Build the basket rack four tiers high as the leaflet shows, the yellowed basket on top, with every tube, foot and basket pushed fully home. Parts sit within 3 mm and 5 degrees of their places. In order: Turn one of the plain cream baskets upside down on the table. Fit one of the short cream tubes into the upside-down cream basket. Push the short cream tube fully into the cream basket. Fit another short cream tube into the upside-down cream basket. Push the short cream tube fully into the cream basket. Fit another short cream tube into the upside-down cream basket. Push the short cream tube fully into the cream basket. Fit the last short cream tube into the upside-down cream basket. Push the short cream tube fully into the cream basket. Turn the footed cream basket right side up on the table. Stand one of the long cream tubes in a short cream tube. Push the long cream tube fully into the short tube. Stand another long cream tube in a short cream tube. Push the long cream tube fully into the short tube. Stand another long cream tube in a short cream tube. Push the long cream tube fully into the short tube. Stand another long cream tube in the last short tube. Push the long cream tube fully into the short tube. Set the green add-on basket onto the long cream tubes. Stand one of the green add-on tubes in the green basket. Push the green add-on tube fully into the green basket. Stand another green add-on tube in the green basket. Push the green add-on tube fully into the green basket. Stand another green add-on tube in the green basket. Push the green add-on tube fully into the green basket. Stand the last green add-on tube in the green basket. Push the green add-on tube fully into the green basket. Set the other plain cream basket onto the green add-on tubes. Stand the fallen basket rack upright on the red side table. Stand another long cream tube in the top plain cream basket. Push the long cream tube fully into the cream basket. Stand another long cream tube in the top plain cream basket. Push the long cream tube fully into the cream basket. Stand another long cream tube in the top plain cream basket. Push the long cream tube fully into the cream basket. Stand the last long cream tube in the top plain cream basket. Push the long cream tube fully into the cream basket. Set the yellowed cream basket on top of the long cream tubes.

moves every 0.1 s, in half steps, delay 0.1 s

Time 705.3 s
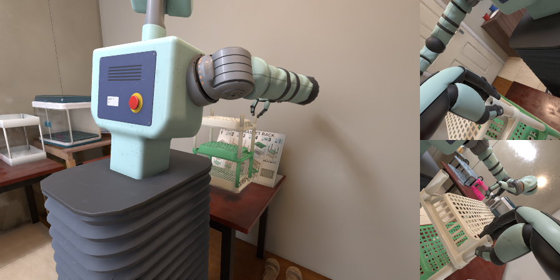C513 R552524490460591505410459517010t514526604i521549605m506548605e571496417 L481523496503599489445511583008t512472604i520453605m504450605e397494518

hold
hold
hold
hold
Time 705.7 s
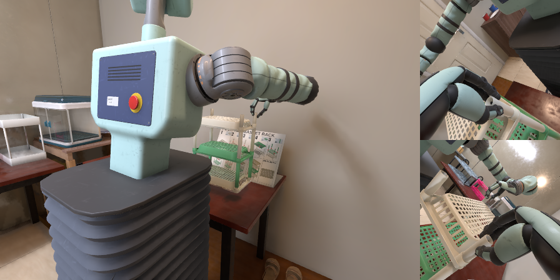C513 R552524490460591505410459517010t514526604i521549605m506548605e571496417 L481523496503599489445511583008t512472604i520453605m504450605e397494518

R500502496 L499504497
R500510496 L501512498
R499522497 L502520496
R502528496 L503528497
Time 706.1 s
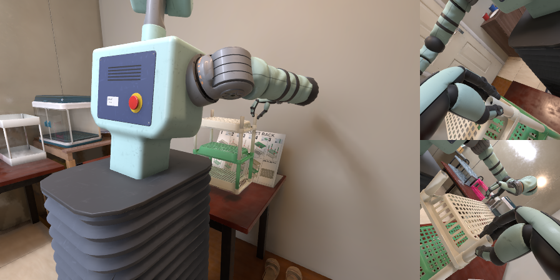C513 R553527490460591505410459517010t514526604i521549605m506548605e571497417 L481525496503599489445511583008t512472604i520453605m504450605e397495518

R502530496 L503532497
R502530496 L503530497
R502524496 L503522497
R502516496 L502516496
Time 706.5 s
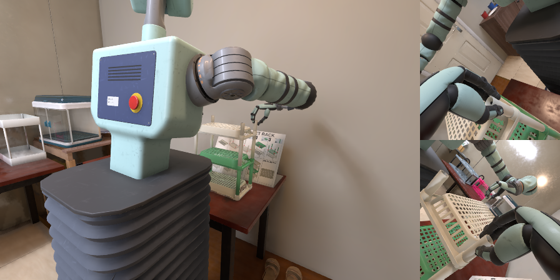C513 R553534490460591505410459517010t514526604i521549605m506548605e570500417 L482532496503599489445511583008t513472604i520453605m504450605e398498517

R500510496 L502512496
R500506496 L501508498
R500504496 L501504498
R497502497 L499502497
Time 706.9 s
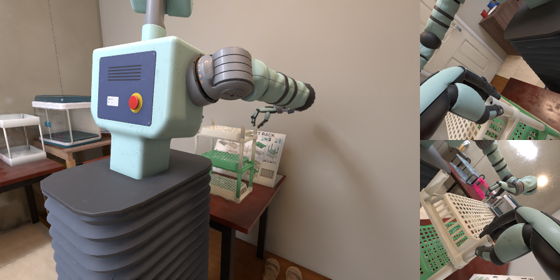C513 R554537490460591505410459517010t514526604i521549605m506548605e570501418 L482536496503599489445511583008t513472604i520453605m504450605e398500517

R497502497 L499502497
R497504497 L499504497
hold
hold
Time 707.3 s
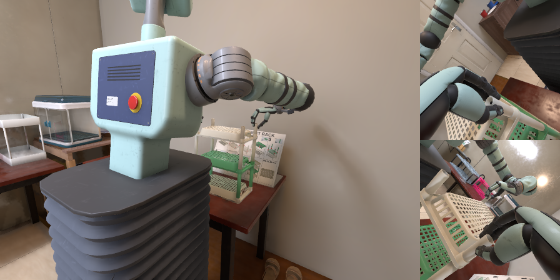C513 R554537490460591506410459517010t514526604i521549605m506549605e570502418 L482536495503599489445511583008t513472604i520453605m504450605e398500517

Lt502477490
R499502497
R499496497 L500498500
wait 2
L499498497
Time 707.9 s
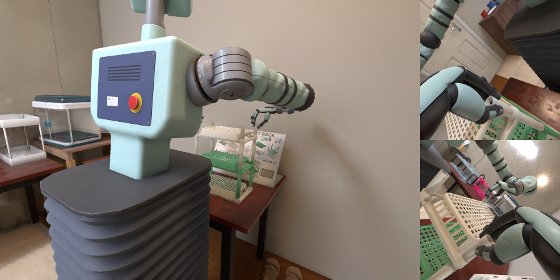C513 R554537490460591505410459517010t514526604i521549605m506549605e570502418 L482536496503599489445511583008t512472604i520453605m504450605e398500517

R499496497 L499496497
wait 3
Rt502520493i496487494 Lt501479491
Rt501510497i498494497m499495498 L499498497t500489496i499505498m500507497
Rt500499500i501500500m500501500 Lt501500500i500499500m500500501
Ri501500500 Lt500501500m500499500
Rt500498500i500501500m501501500 Lt500501500i500498500m500498500
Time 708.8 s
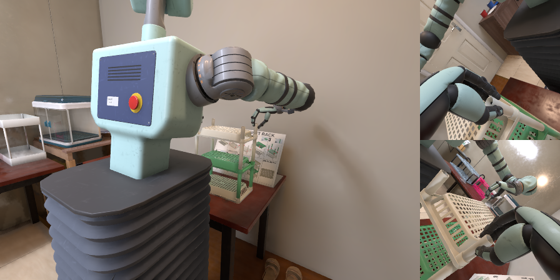C513 R554537490460591505410459517014t514524604i522551606m506550606e570501418 L482536495503599489445511583012t512474604i520451605m504448606e398500517

Rt500498500i500502500m500502500 Lt500501500i500498500m500498499
Rt500497500i500503500m500503500 Lt500503500i500497500m500497500
Rt500491500i499510499m500512499 Lt500509500i500489500m500491500
Rt499488500i499513500m500515499 Lt501513500i500485500m501487500
R497498497t499492500m499511500 Lt501510500m501491500
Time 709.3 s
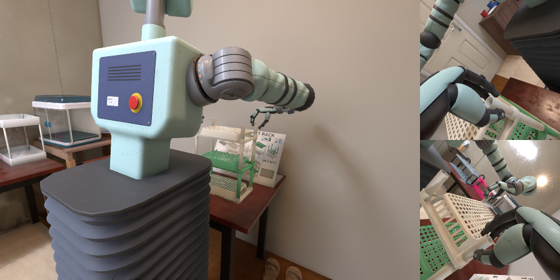C513 R554537490459591506410459517027t514518604i521558605m506558605e570501418 L482536495503599489445511583024t512479604i520444605m504441606e398500517

hold
Lt500502500m501499500
hold
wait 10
R500490494 L498488499
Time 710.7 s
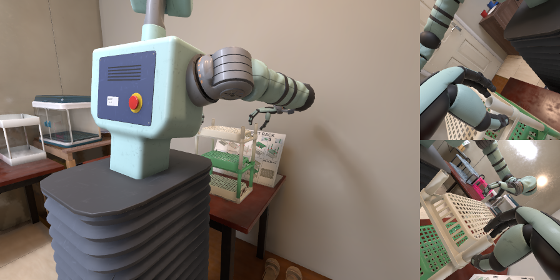C513 R554537490459591506410459517041t513512604i520566605m505566605e570502418 L482536495503599489445511583040t513487604i520434605m505435606e398500517

R502478490503498499500 L496474500501502498500
R511472483508496501500 L491460505501506492500
R523470471514492502500 L484452513503510488500
R533486457519488501500 L477458519502514484500
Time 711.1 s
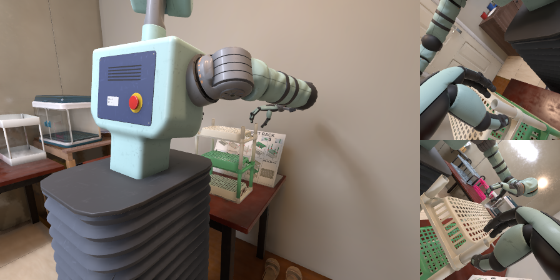C513 R556534489459591507410459515041t513512604i520566605m505566605e571500416 L482531496506599490447512584040t513487604i520434605m505435606e397498517

R538510449524486504500 L473474523505518478500
R540530445528484505500 L470488526504520474500
R539540443531484504500 L471494529505520472500
R532546444533484503500 L473498530505520472500
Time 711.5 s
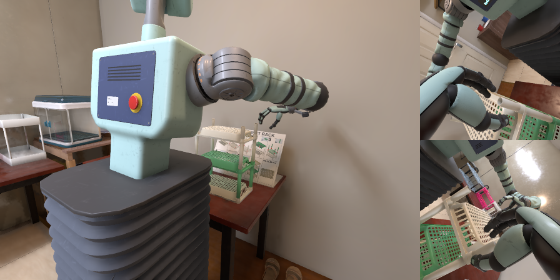C513 R564536479456587520411455498041t513512604i520566605m505566605e575501408 L476525502521597491460517590040t513487604i520434605m505435606e390496516

R523548445533484503500 L474502526506520470500
R516550446533486505500 L475504524504518469500
R511552448533488503500 L477506525504518469500
R503554451533488503500 L479508524505516467500
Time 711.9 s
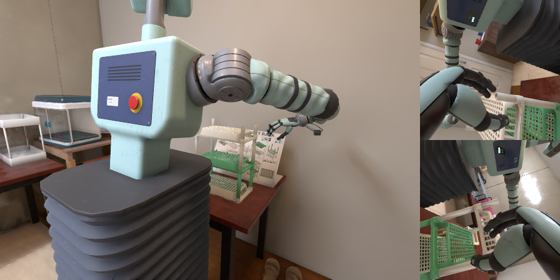C513 R570548466449577538414456474041t513512604i520566605m505566605e578509396 L471526509544589490481521596040t513487604i520434605m505435606e381498513

R498556454533488503500 L479508524505514467500
R490558455535490504500 L482510523505512467500
R483560456535490504500 L485514520506510466500
R476562458536492502500 L488516519506510466500
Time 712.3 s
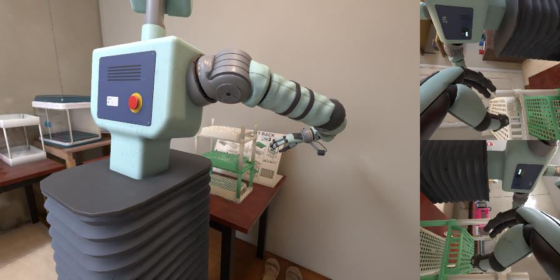C513 R570561457443563553418463456041t513512604i520566605m505566605e577516388 L468528514564575487496520598040t513487604i520434605m505435606e376502510

R471562460534492501500 L491518518506508466500
R466562462534494501500 L494522515505506463500
R458564465536494502500 L497524514505504463500
R450566469536496502500 L499526513506500466500
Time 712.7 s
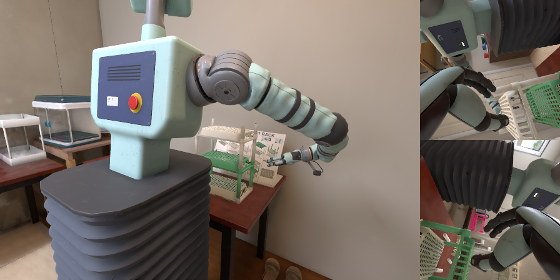C513 R564574450440548563421474445041t513512604i520566605m505566605e575523382 L466532518580558485506517598040t513487604i520434605m505435606e374507508

R445566471535498499500 L500528511506498466500
R443562476533498499500 L503532508505496463500
R441556486528498501500 L508534506504494465500
R443544502522498500500 L514538503506492466500
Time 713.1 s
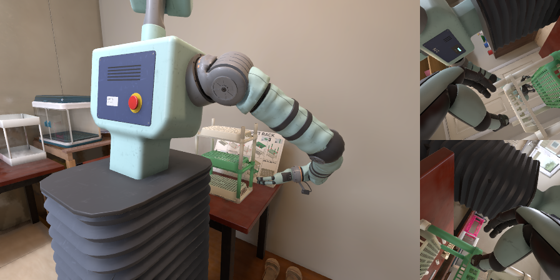C513 R552588444438529572423490437041t513512604i520566605m505566605e570533376 L467538521593534488509511599040t513487604i520434605m505435606e374516505

R449528518515498500500 L516540502506490466500
R461514521507500499500 L520544499505488467500
R474506515503500499500 L523546497505484467500
R485500509 L527548492507482468500
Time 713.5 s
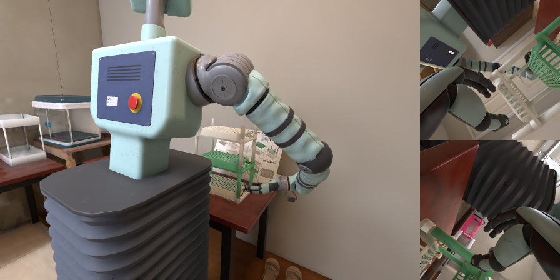C513 R541595447437520575423497436041t513512604i520566605m505566605e565539377 L471547522599509495504506600040t513487604i520434605m505435606e377528500

L532550490506480470500
L538550487504480474500
L544546488505480478500
L549538492502484484500
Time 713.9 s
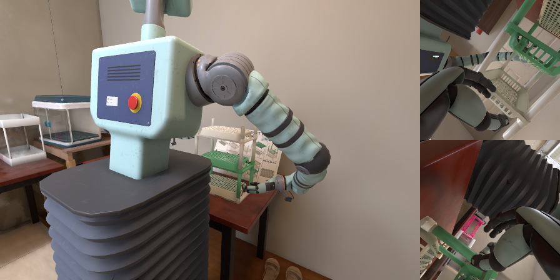C513 R540596448437520575423497436041t513512604i520566605m505566605e564540378 L479558521599486509491502600040t513487604i520434605m505435606e383541492

L551524497502488490500
L544512499
L530504501501496498500
L517500501
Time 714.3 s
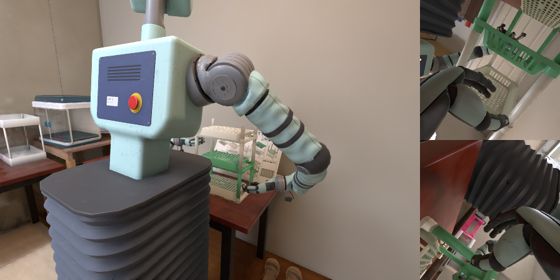C513 R540596448437520575423497436041t513512604i520566605m505566605e564540378 L489564521596477517482502598040t513487604i520434605m505435606e393548489

hold
hold
hold
L498496499
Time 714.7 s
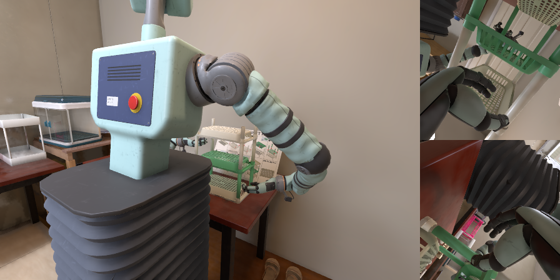C513 R540596448437520575423497436041t513512604i520566605m505566605e564540378 L492564521595476518481502598040t513487604i520434605m505435606e395548489

hold
L497496501
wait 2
L501496498
R495496507 L507496499
